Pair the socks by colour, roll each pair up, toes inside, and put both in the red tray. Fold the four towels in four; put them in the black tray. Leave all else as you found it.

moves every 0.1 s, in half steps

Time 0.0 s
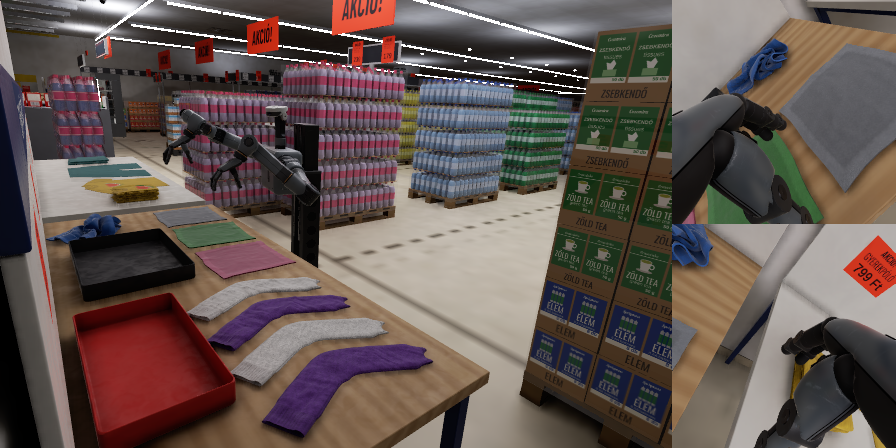C517 R300579754500600499411499455096t517487622i529606624m506607625r482607621e320552853 L378594688499600499590501544096t517513622i529394623m506393625r482393621e468604709

hold
R500496500 L500496500
R500486500e500486500 L500486500e500486500
R500470500e500470500 L500470500e500470500
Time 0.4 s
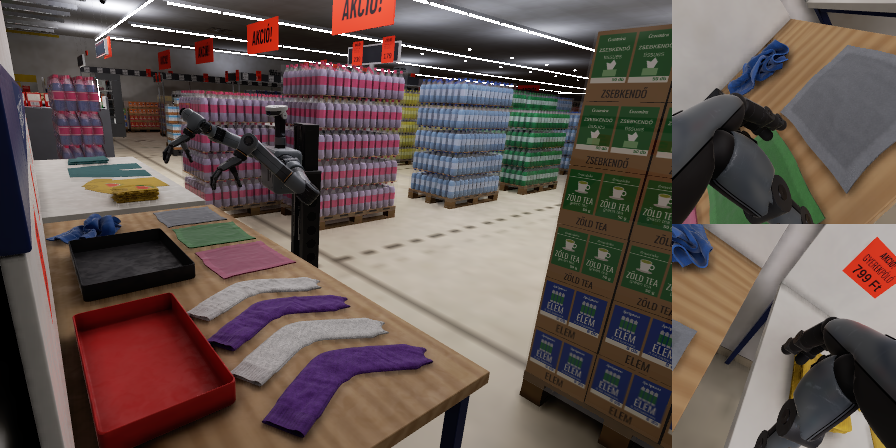C517 R300576754500600500411499455096t517487622i529606624m506607625r482607621e320551853 L378592688500600499590501544096t517513622i529394623m506393625r482393621e468603709

R500458502e500460500 L502458502e500460500
R502450502e502456498 L502450502e498454498
R500452500e502458498 L500452500e498456498
R500460500e500460500 L500458500e498460500
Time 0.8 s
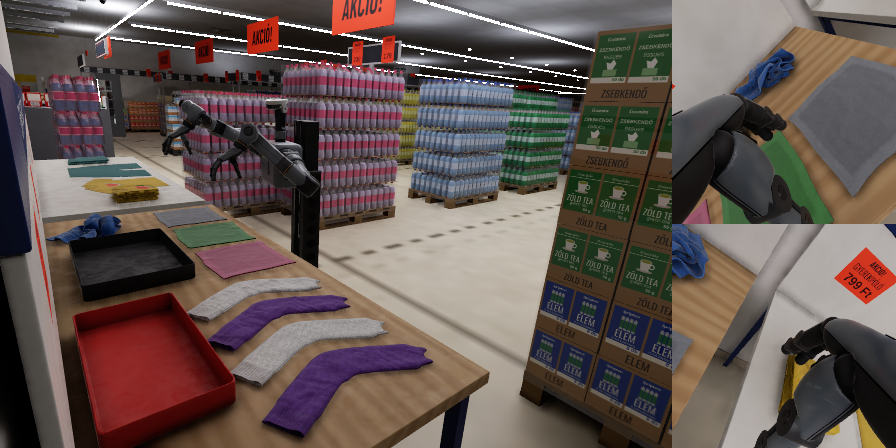C517 R300566754500600500411499455096t517487622i529606624m506607625r482607621e321542852 L378581689500600499590501544096t517513622i529394623m506393625r482393621e468594708

R500460500e500458500 L500458500e500460500
R500460500e500460500 L500462500e500460500
R500462502e500462500 L500464500e500462500
R500462500e500464500 L500462500e500462500
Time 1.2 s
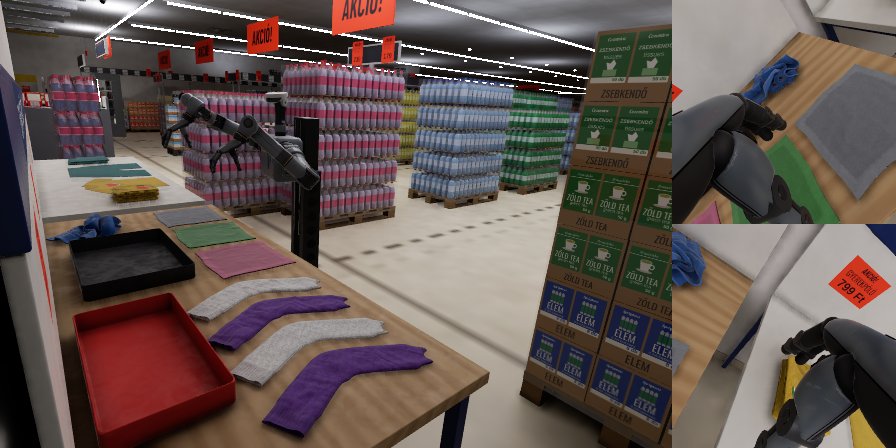C517 R300557754500600500411499455096t517487622i529606624m506607625r482607621e321533852 L378573688500600499590501544096t517513622i529394623m506393625r482393621e468585708

R500464500e500464500 L500462500e500462500
R500464500e500464500 L500464500e500464500
R500464500e500464502 L500466500e500466500
R502464500e500464500 L500464502e500464500
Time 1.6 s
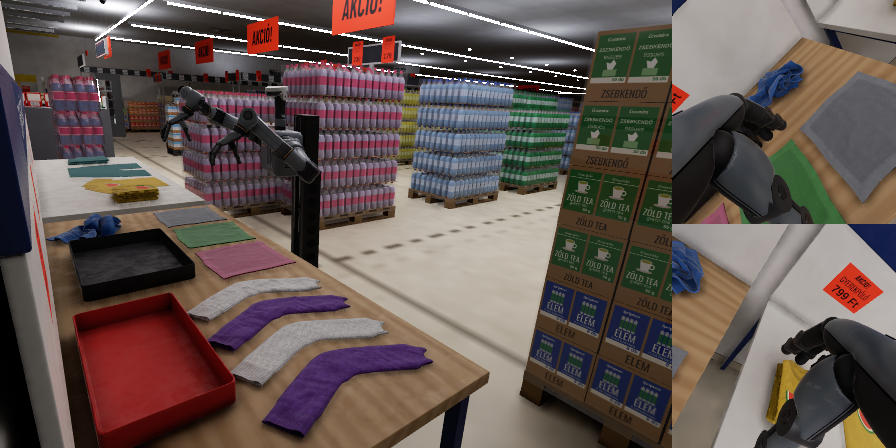C517 R300549754500600499411499455096t517487622i529606624m506607625r482607621e321525852 L378565688500600499590501544096t517513622i529394623m506393625r482393621e468577708

R502470500e498466502 L500468502e502468502
R500482502e497474504 L500480500e503476505
hold
hold
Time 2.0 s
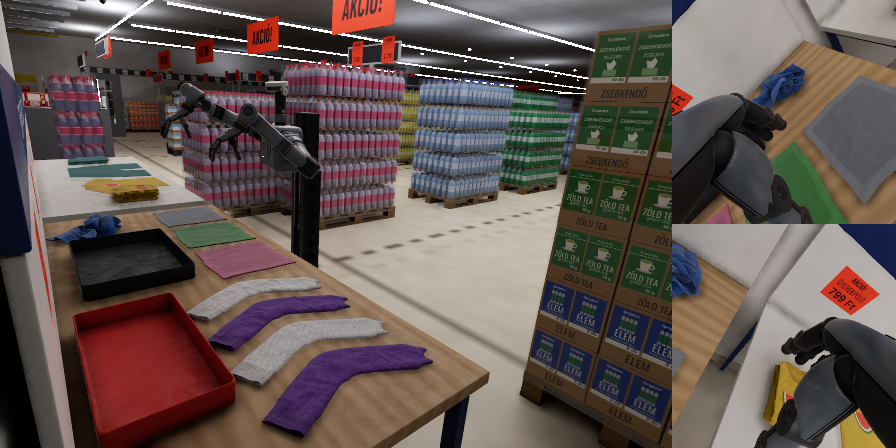C517 R300546754500600500411499455096t517487622i529606624m506607625r482607621e320520853 L378562689499600499590501544096t517513622i529394623m506393625r482393621e468572709

hold
hold
hold
B500500501
R500498500 B500500505
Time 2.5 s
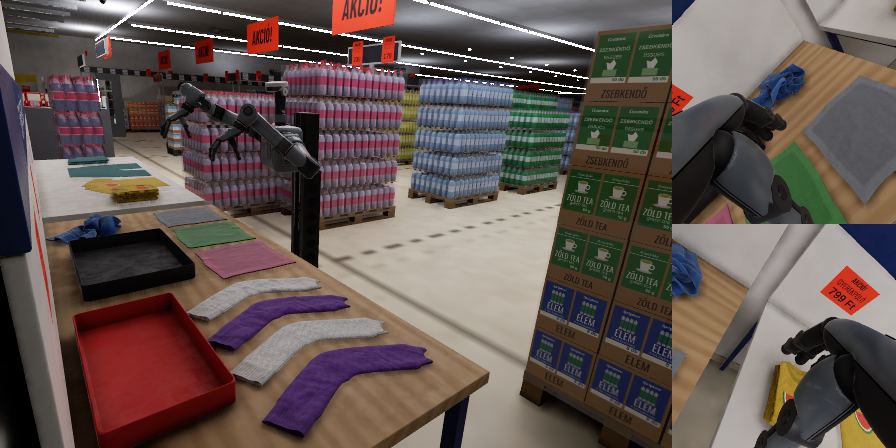C517 R300546754500600500411499455096t517487622i529606624m506607625r482607621e320520853 L378562688499600499590501544096t517513622i529394623m506393625r482393621e468572709

B500500511
B500500519
B500500525
R503500496 L504500499 B500500531
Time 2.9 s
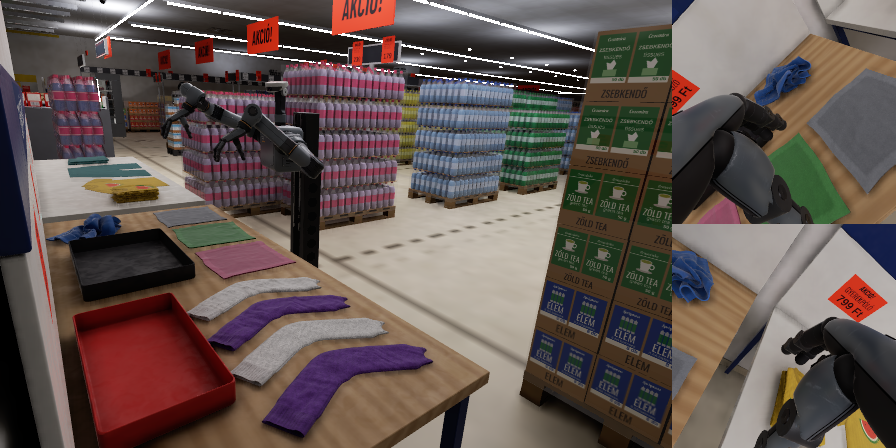C517 R303546748500600499413499451096t517487622i529606624m506607625r482607621e319520847 L385562686500600499587501549096t517513622i529394623m506393625r482393621e474572711

R502500498 B500500536
B500500541
R500498500 B500500546
B500500551
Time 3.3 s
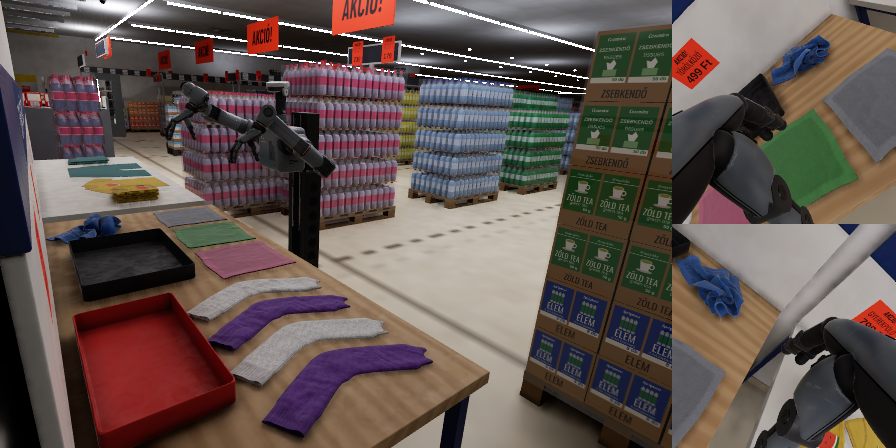C517 R315546733500600499420499441096t517487622i529606624m506607625r482607621e318520833 L403562682500600499581501559096t517513622i529394623m506393625r482393621e489572717

B500500556
B500500561
R502498500 L502500500 B500500565
B500500569
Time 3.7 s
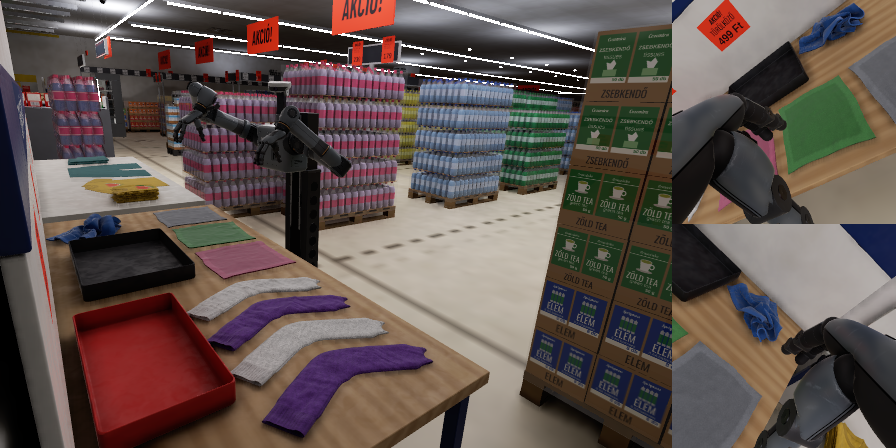C517 R334546713500600499432499427096t517487622i529606624m506607625r482607621e320520813 L430562679500600499569501573096t517513622i529394623m506393625r482393621e508572729

R502500500 B500500573
R502500500 L502498500 B500500576
B500500579
B500500581
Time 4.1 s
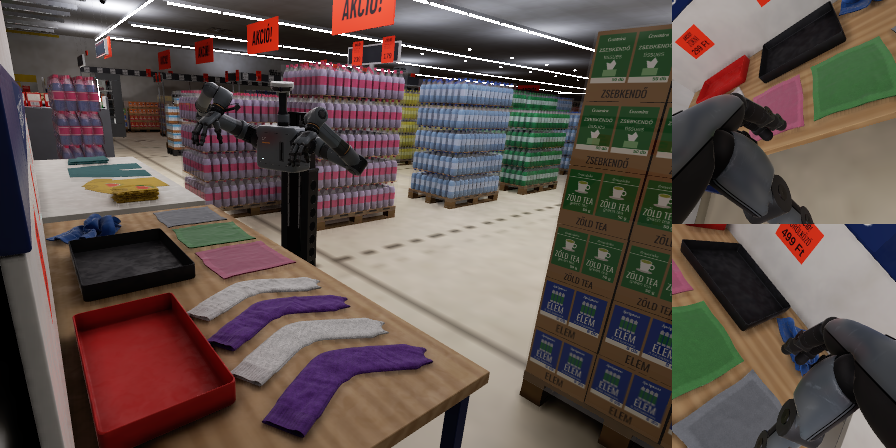C517 R364546694500600499450500413096t517487622i529606624m506607625r482607621e327520788 L465562683500600499550501586096t517513622i529394623m506393625r482393621e529572750

B500500583
B500500584
B500500585
B500500585
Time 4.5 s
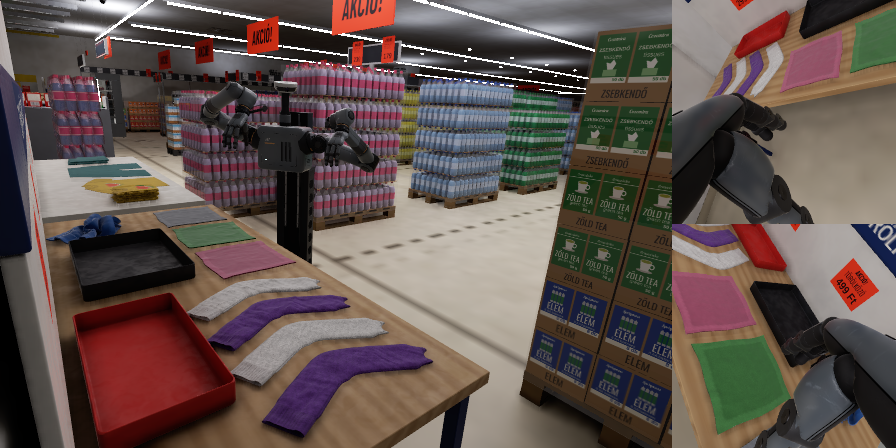C517 R400546682500600499473499404096t517487622i529606624m506607625r482607621e341520764 L501562696500600499527501596096t517513622i529394623m506393625r482393621e546572777

B500500586
B500500585
B500500584
B500500583
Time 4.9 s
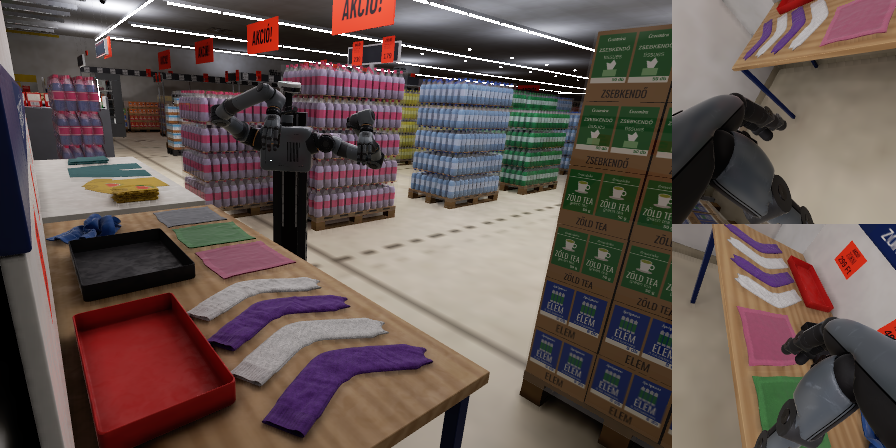C517 R439546679500600499499499400096t517487622i529606623m506607625r482607621e361520743 L533562719500600499502501600096t517513622i529394623m506393625r482393621e556572808

B500500581
B500500579
B500500576
B500500573
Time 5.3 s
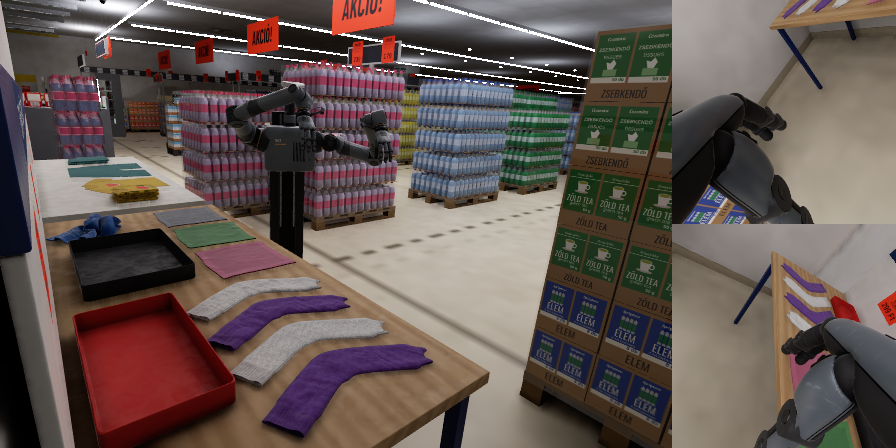C517 R475546685500600500523499403096t517487622i529606624m506607625r482607621e383520729 L557562746500600499478501598096t517513622i529394623m506393625r482393621e557572839

B500500569
B500500565
B500500561
L498500500 B500500556
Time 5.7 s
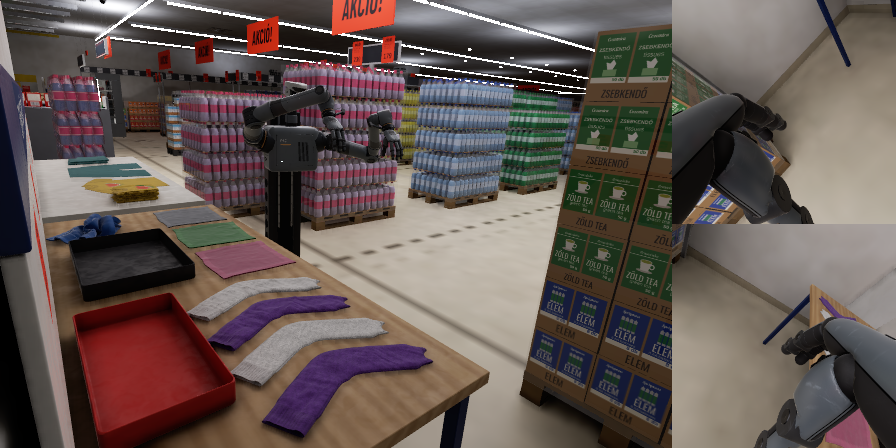C517 R503546697500600500542499409096t517487622i529606624m506607625r482607621e405520721 L571562773500600499459501591096t517513622i529394623m506393625r482393621e553572864

B500500551
B500500545
B500500540
L498498498 B500500535
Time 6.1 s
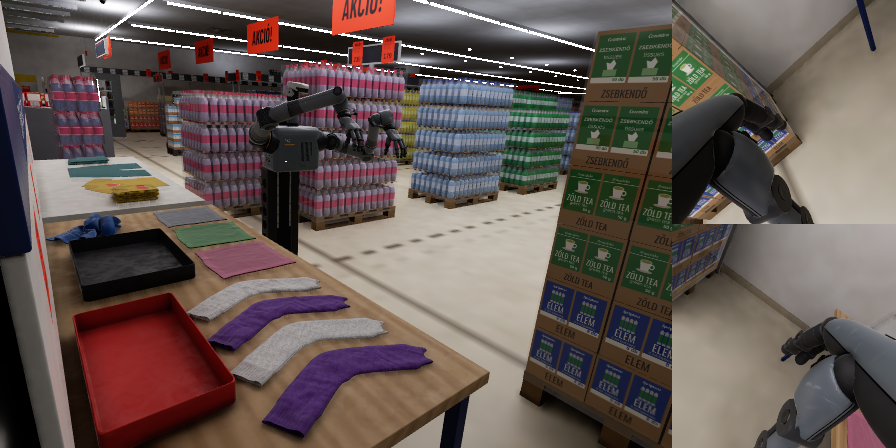C517 R521546709500600500554499416096t517487622i529606624m506607625r482607621e421520719 L577562794501600499446501584096t517513622i529394623m506393625r482393621e547572881

R496500497 B500500529
B500500523
B500500517
L498500498 B500500511
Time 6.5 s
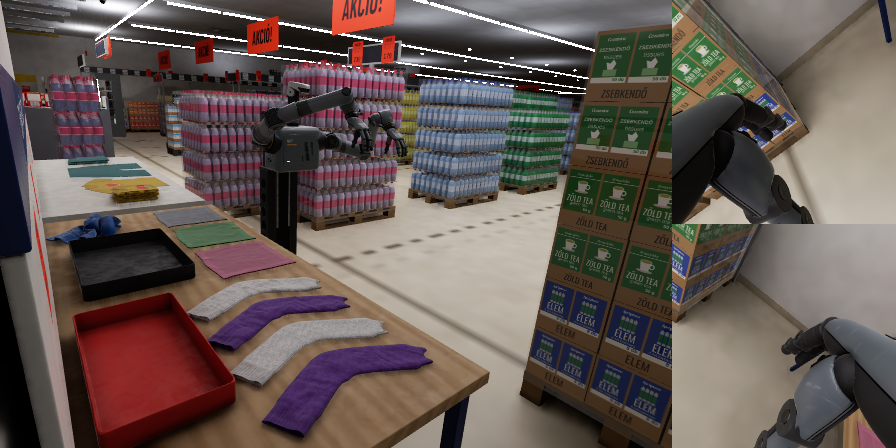C517 R530546716500600500561499420096t517487622i529606624m506607625r482607621e429520718 L580562805501600500440501580096t517513622i529394623m506393625r482393621e543572890

L498500498 B500500505
B502500501
B505500500
R498500498 B509500499
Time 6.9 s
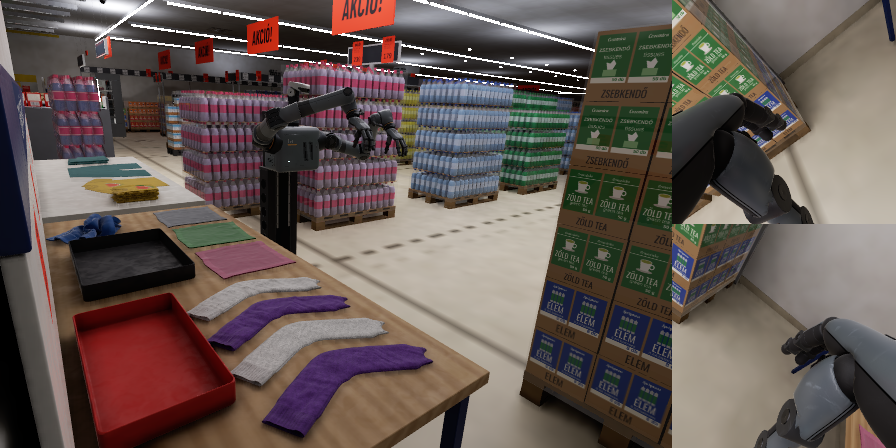C517 R531546716501600500561499421096t517487622i529606624m506607625r482607621e430520717 L580561806501600499439501579096t517513622i529394623m506393625r482393621e543572890

B514500499
B519500499
B523500500
B527500500
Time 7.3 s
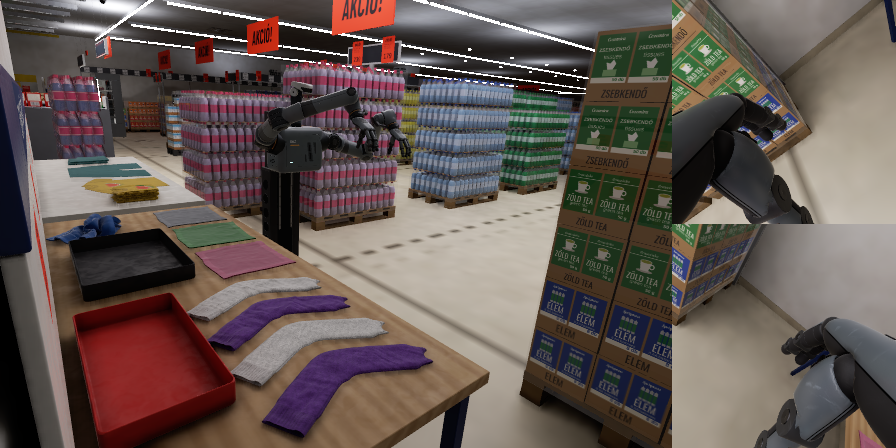C517 R536546710501600500561499421096t517487622i529606624m506607625r482607621e435520711 L585561799501600500439501579096t517513622i529394623m506393625r482393621e548572884

B531500500
B534500500
B538500500
B542500500
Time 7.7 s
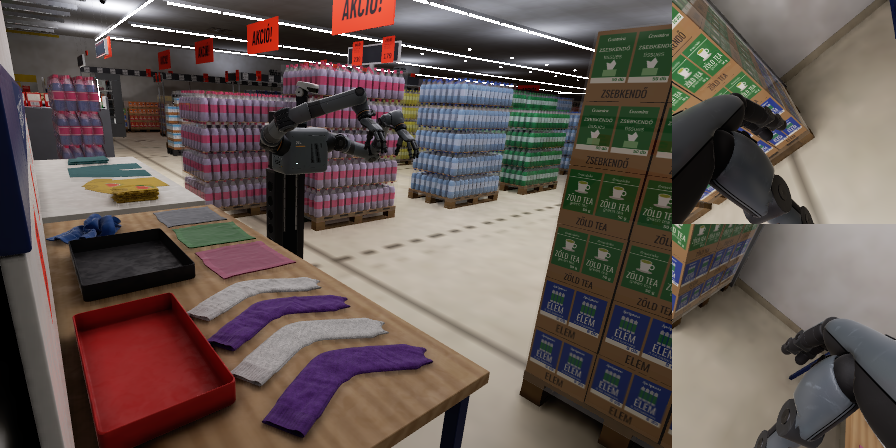C517 R545546698501600500561499421096t517487622i529606624m506607625r482607621e444520699 L594561787501600500439501579096t517513622i529394623m506393625r482393621e557572872

B546500500
B549500500
B552500500
B556500500
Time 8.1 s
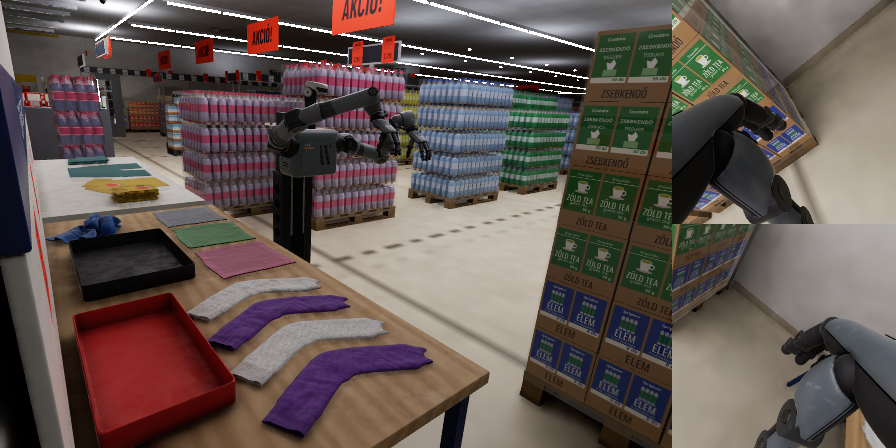C517 R558546681501600500561499421096t517487622i529606624m506607625r482607621e457520683 L607562770501600500439501579096t517513622i529394623m506393625r482393621e570572855

B559500500
B561500500
B563500500
B565500500
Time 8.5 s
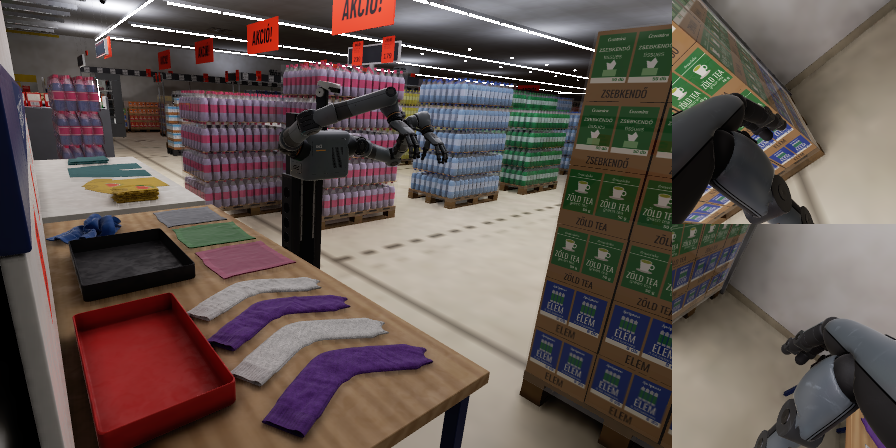C517 R574546660501600500561499421096t517487622i529606624m506607625r482607621e473520661 L624562749501600500439501579096t517513622i529394623m506393625r482393621e586572834

B568500500
B570500500
B571500500
B572500500
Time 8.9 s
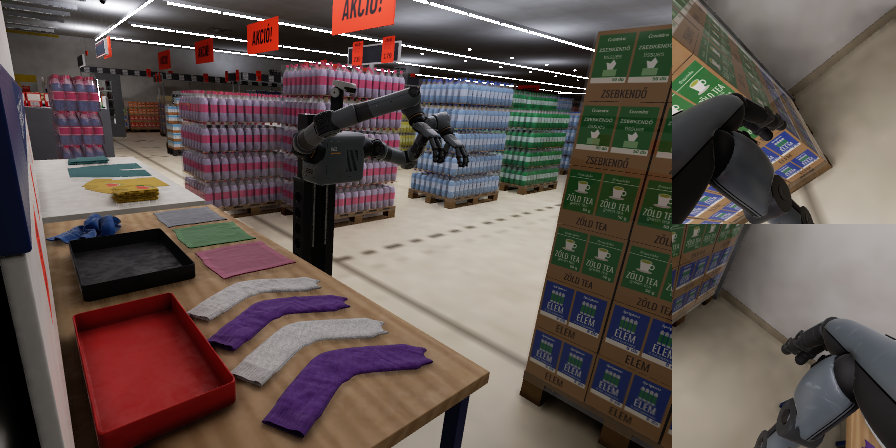C517 R593546636501600500561499421096t517487622i529606624m506607625r482607621e492520637 L642562725501600500439501579096t517513622i529394623m506393625r482393621e605572810

B573500500
B574500500
R500500500 B575500500
B574500500
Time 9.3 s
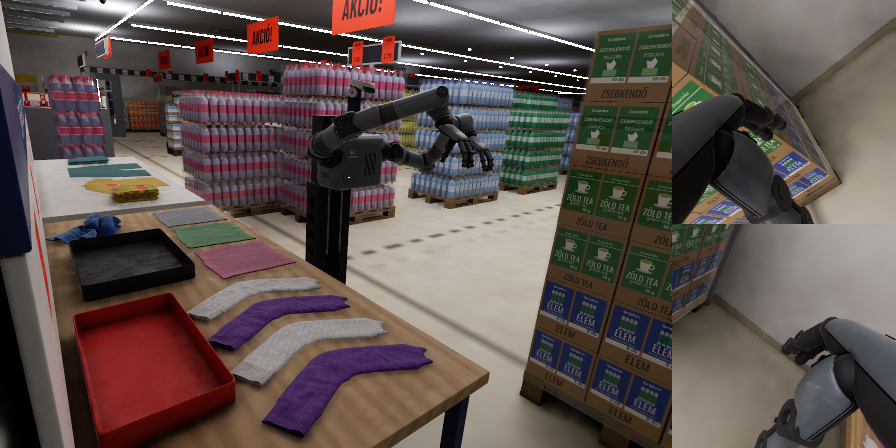C517 R613546610501600500561499421096t517487622i529606624m506607625r482607621e512520612 L662561699501600500439501579096t517513622i529394623m506393625r482393621e625572784

B574500499
B575500499
B574500500
B573500500
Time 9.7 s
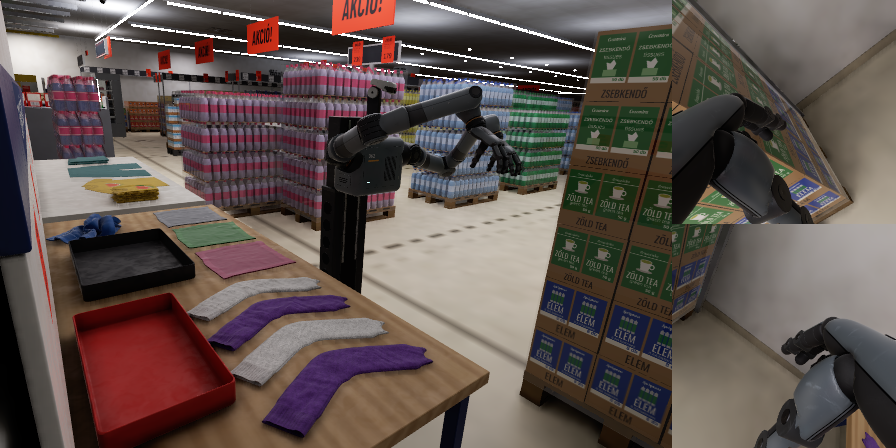C517 R633546584501600500561499421096t517487622i529606623m506607625r482607621e532520586 L682562673501600500439501580096t517513622i529394623m506393625r482393621e645572758

B572500500
B571500500
B570500500
B568500500
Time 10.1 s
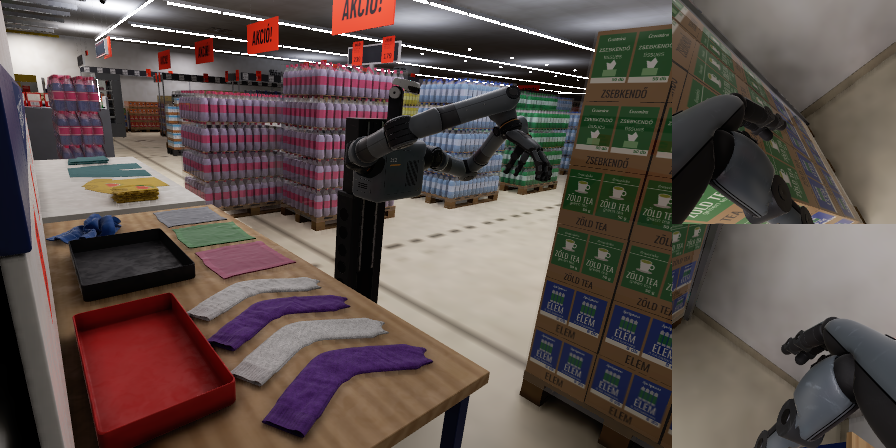C517 R652546559501600500561499421096t517487622i529606624m506607625r482607621e551520561 L702562648501600500439501580096t517513622i529394623m506393625r482393621e664572733

B567500500
B564500500
B562500500
B558500500
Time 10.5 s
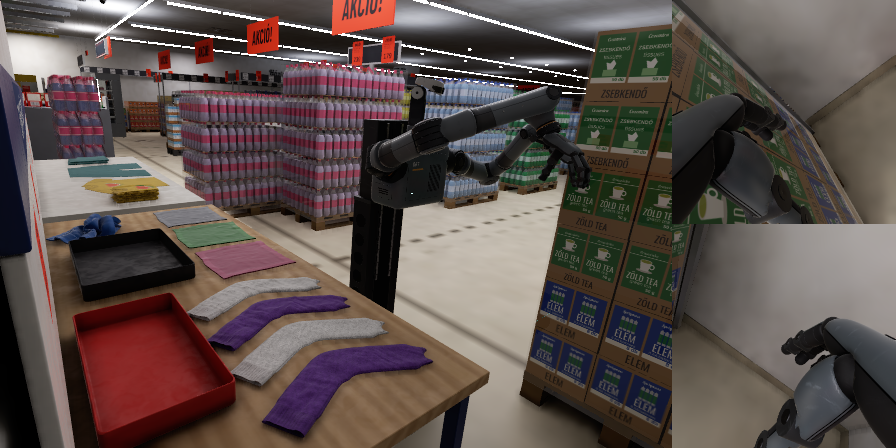C517 R670546536500600500561500421096t517487622i529606624m506607625r482607621e569520538 L719562625501600500439501580096t517513622i529394623m506393625r482393621e682572711

B556500500
B553500500
B550500500
B547500500
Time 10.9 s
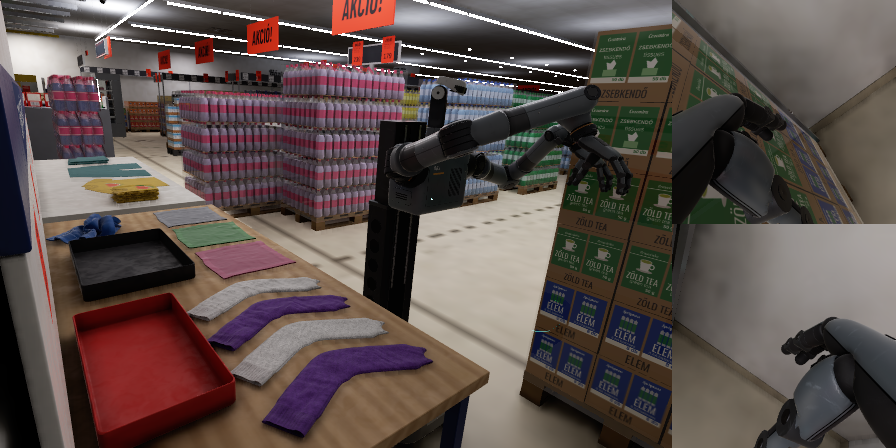C517 R684546518500600500561500421096t517487622i529606624m506607625r482607621e583520520 L734562607501600500439501580096t517513622i529394623m506393625r482393621e696572692

B543500500
B539500500
B536500500
B532500500
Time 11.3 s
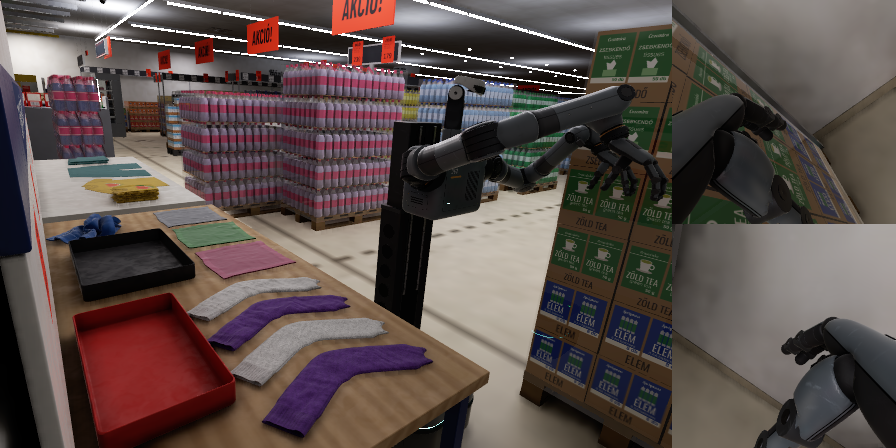C517 R695546504500600500561499421096t517487622i529606624m506607625r482607621e594520506 L744562593501600500439501580096t517513622i529394623m506393625r482393621e707572678

B528500500
B523500500
B519500500
B515500500
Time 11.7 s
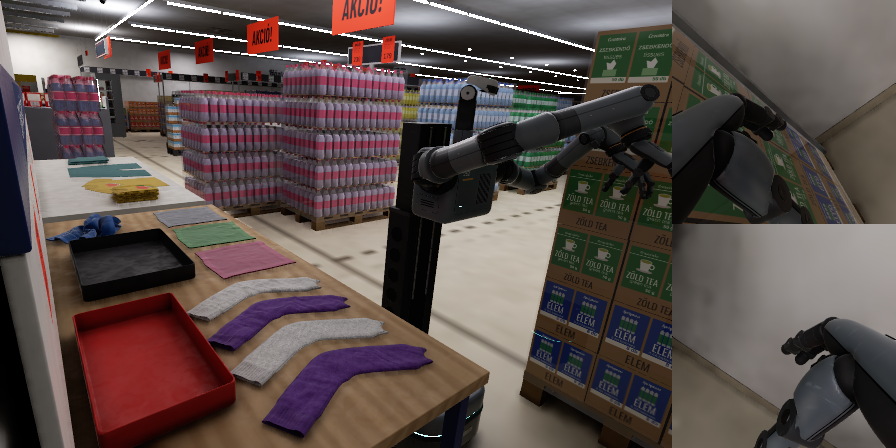C517 R701546495500600500561500421096t517487622i529606624m506607625r482607621e600520497 L751562584501600500439501580096t517513622i529394623m506393625r482393621e714572670

B511500500
B507500500
hold
B501500496
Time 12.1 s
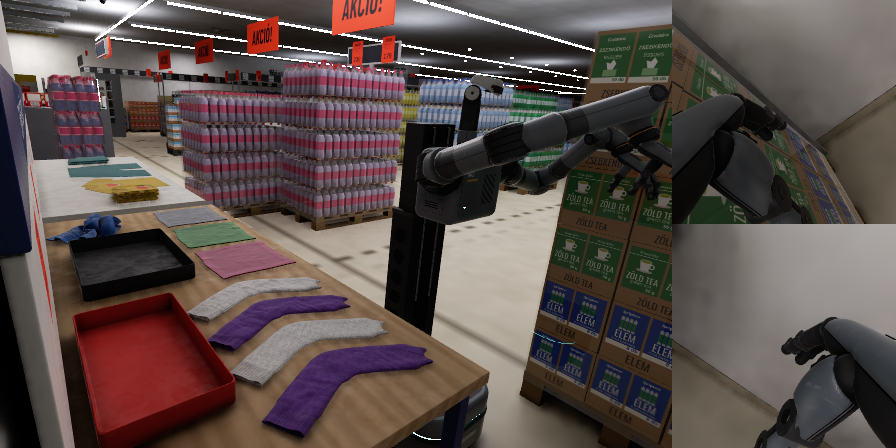C517 R704546492500600500561500421096t517487622i529606624m506607625r482607621e602520494 L753562582501600500439501580096t517513622i529394623m506393625r482393621e716572667

B503500490
B506500481
B508500474
B510500468
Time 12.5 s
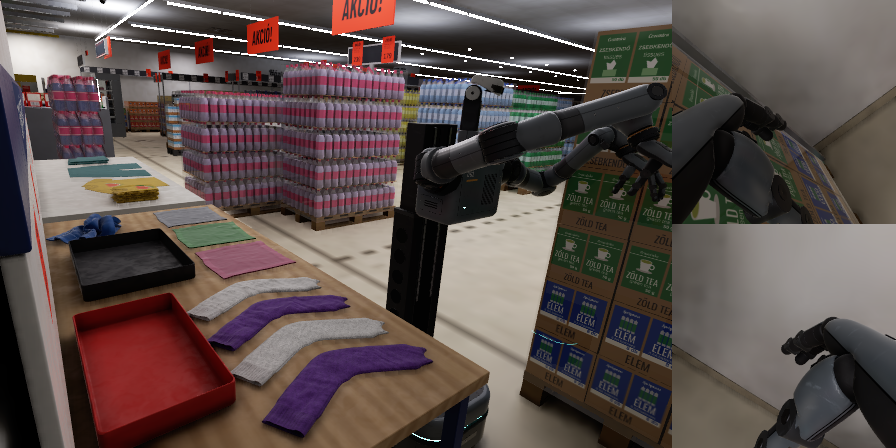C517 R699546487500600499557499418096t517487622i529606624m506607625r482607621e598520493 L753562573501600499443501582096t517513622i529394623m506393625r482393621e720572660

R497500495 L499500496 B512499462
B514499456
B516499451
B518499447
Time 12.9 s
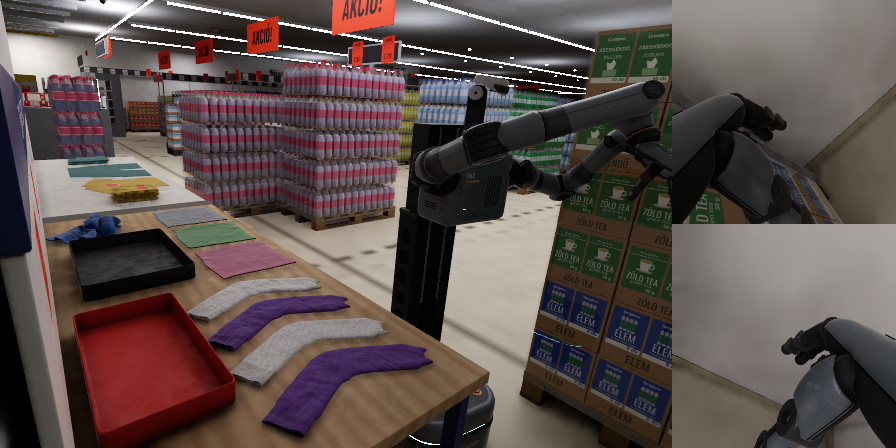C517 R686546470500600499546499411096t517487622i529606624m506607625r482607621e587520489 L750562549501600499455501589096t517513622i529394623m506393625r482393621e729572639

B520499441
L498500498 B522499436
B523498432
R496500499 B524498428
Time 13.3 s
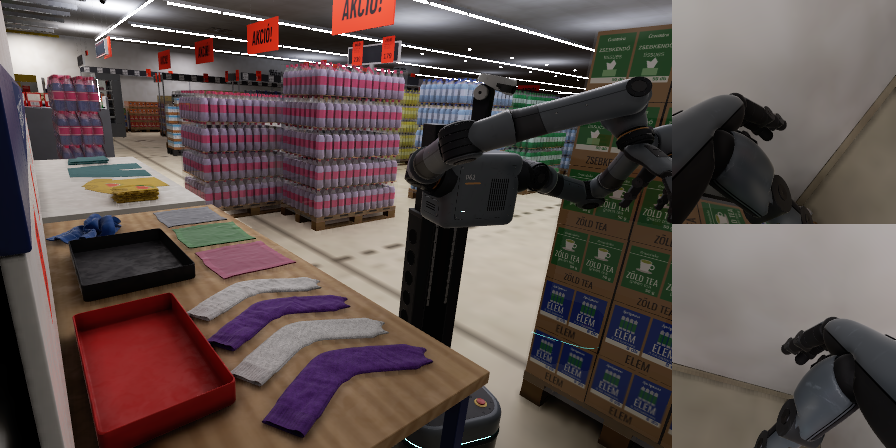C517 R663546448500600499528499404096t517487622i529606624m506607625r482607621e569520487 L742562513500600499472501596096t517513622i529394623m506393625r482393621e738572606

B525498425
B526498423
B526498421
L498498500 B527498419
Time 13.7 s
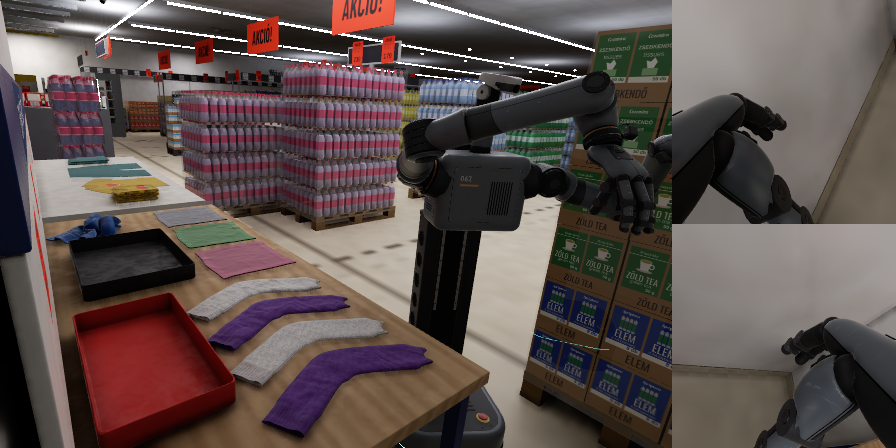C517 R629546429500600499505499400096t517487622i529606624m506607625r482607621e548520489 L721562473500600499496501600096t517513622i529394623m506393625r482393621e740572565

B527497418
B528497417
B528497418
B527497420
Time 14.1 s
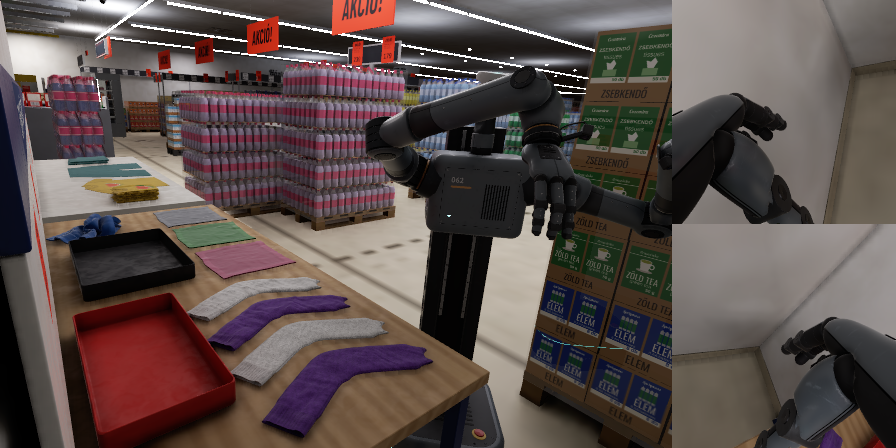C517 R589546418500600499479499402096t517487622i529606623m506607625r482607621e526520496 L689562437500600499522501598096t517513622i529394623m506393625r482393621e731572520

B526497421
B526497423
B526498425
B525498427
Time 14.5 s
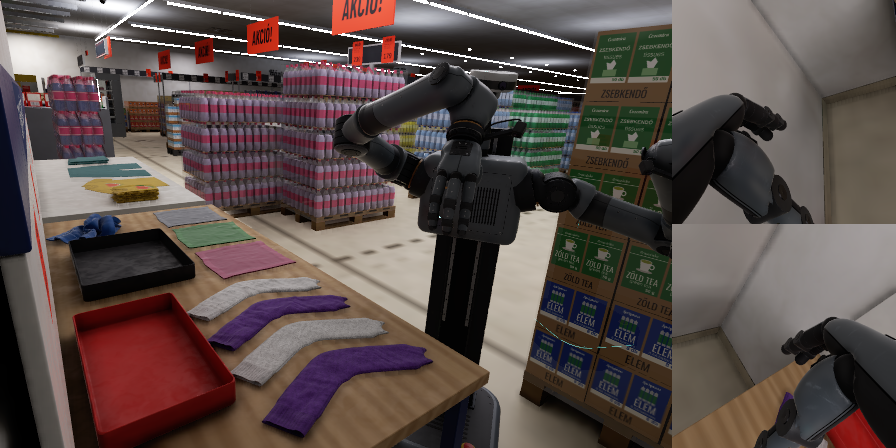C517 R550546417500600499456499410096t517487622i529606624m506607625r482607621e507520508 L652561411500600499545501589096t517513622i529394623m506393625r482393621e712572482

B524498429
B522498432
B520498437
B519498442
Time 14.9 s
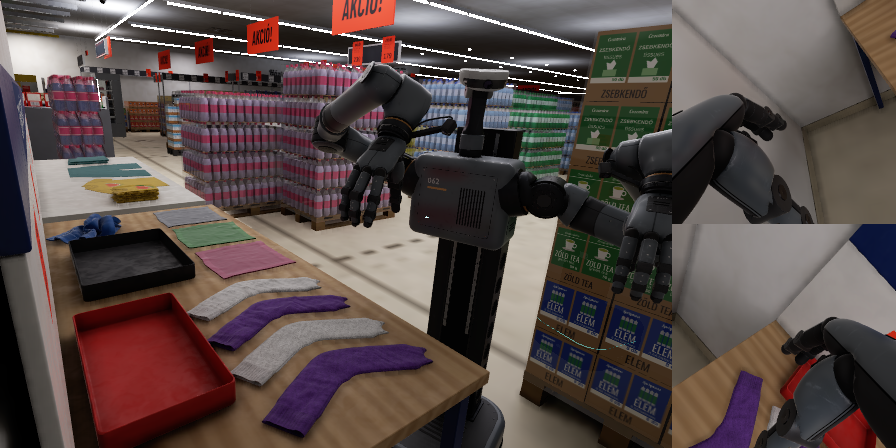C517 R517546424500600499438500421096t517487622i529606623m506607625r482607621e494520522 L615562397500600499562500578096t517513622i529394623m506393625r482393621e689572453

B517498448
R502500498 L502500500 B516498453
B514498458
B512498464
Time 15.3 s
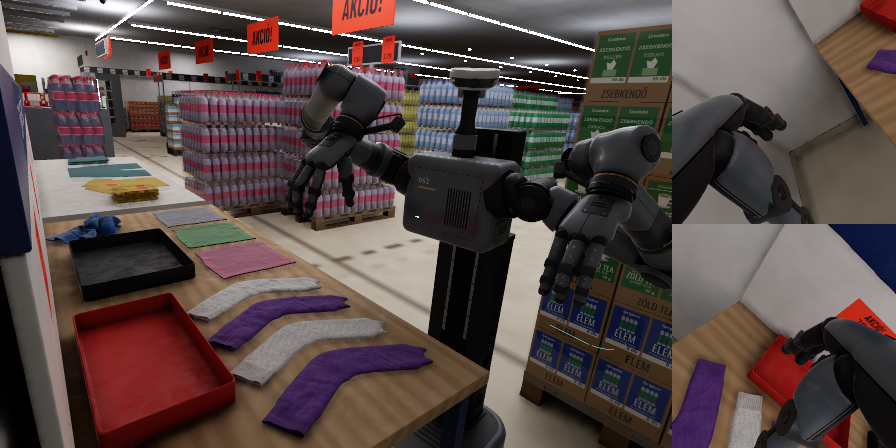C517 R494546432500600499427500432096t517487622i529606623m506607625r482607621e486520533 L587562391500600499573501568096t517513622i529394623m506393625r482393621e669572436

B509499471
L504500501 B507499477
R504498501 L506500501 B505499483
R504498499 B503499489
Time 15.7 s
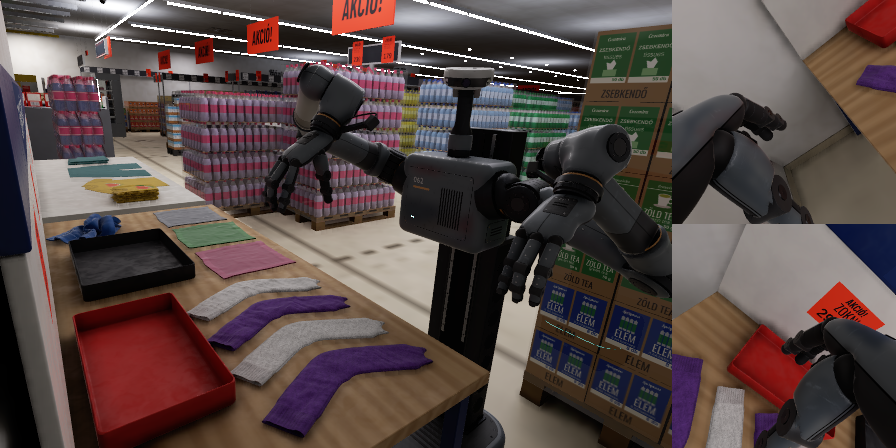C517 R484546438500600499422499437096t517487622i529606624m506607625r482607621e483520539 L575562390500600499578501563096t517513622i529394623m506393625r482393621e659572430

hold
hold
B500500500
R502500500498500498500
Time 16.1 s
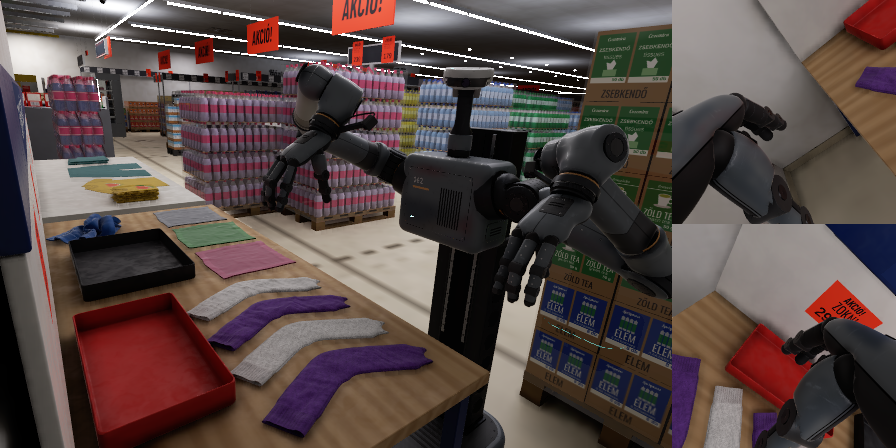C517 R484546438500600499422499437096t517487622i529606624m506607625r482607621e483520539 L574562390500600499578501562096t517513622i529394623m506393625r482393621e658572429

R507504495495500493500
R517506487491500486500
R531508480484502478500e496508501
R544506474480504467500e495508505
